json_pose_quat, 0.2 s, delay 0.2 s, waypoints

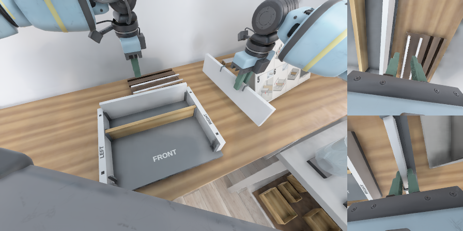R 622 -132 123, -1 0 -100, 61 -79 0, 13. L 578 236 157, 0 0 -100, 85 53 0, 28. Base. Head 13 53. Camera 202 16 439, 59 13 -80, 22 -98 0
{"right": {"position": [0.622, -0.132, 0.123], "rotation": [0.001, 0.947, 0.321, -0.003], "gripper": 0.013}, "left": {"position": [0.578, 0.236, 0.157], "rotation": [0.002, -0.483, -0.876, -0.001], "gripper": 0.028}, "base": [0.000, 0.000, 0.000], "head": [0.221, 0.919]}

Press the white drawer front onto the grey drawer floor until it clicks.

{"right": {"position": [0.608, -0.125, 0.165], "rotation": [0.002, 0.916, 0.401, 0.003], "gripper": 0.000}, "left": {"position": [0.578, 0.236, 0.158], "rotation": [-0.003, -0.479, -0.878, -0.004]}, "head": [0.212, 0.918]}
